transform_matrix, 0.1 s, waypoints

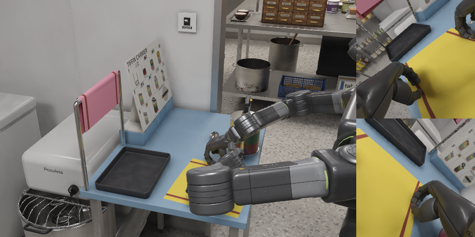R 500 -98 834, 3 -12 -99, 100 9 2, 0, tips 16 43 120, 23 58 123, 6 57 123, -10 41 58, -22 40 53. L 449 118 835, 2 -12 -99, -100 1 -2, 15, tips 15 -33 124, 23 -63 125, 6 -64 124, -9 -40 65, -21 -39 59. Base. Camera 15 1025 1642, 45 -77 -45, -87 -50 0
right matrix: -0.083 0.996 0.028 0.500 0.989 0.086 -0.121 -0.098 -0.123 0.018 -0.992 0.834; gripper: 0.000; thumb: 0.016 0.043 0.120; index: 0.023 0.058 0.123; middle: 0.006 0.057 0.123; ring: -0.010 0.041 0.058; little: -0.022 0.040 0.053
left matrix: -0.012 -1.000 0.015 0.449 -0.993 0.010 -0.116 0.118 0.116 -0.017 -0.993 0.835; gripper: 0.015; thumb: 0.015 -0.033 0.124; index: 0.023 -0.063 0.125; middle: 0.006 -0.064 0.124; ring: -0.009 -0.040 0.065; little: -0.021 -0.039 0.059
base: 0.000 0.000 0.000

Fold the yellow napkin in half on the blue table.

right matrix: -0.082 0.996 0.037 0.500 0.989 0.086 -0.124 -0.098 -0.127 0.027 -0.992 0.834; gripper: 0.013; thumb: 0.016 0.035 0.124; index: 0.024 0.063 0.125; middle: 0.006 0.061 0.125; ring: -0.010 0.041 0.066; little: -0.021 0.039 0.060
left matrix: -0.019 -1.000 0.013 0.449 -0.992 0.018 -0.125 0.117 0.125 -0.015 -0.992 0.834; gripper: 0.014; thumb: 0.015 -0.034 0.124; index: 0.023 -0.062 0.126; middle: 0.006 -0.063 0.125; ring: -0.010 -0.040 0.066; little: -0.021 -0.039 0.060
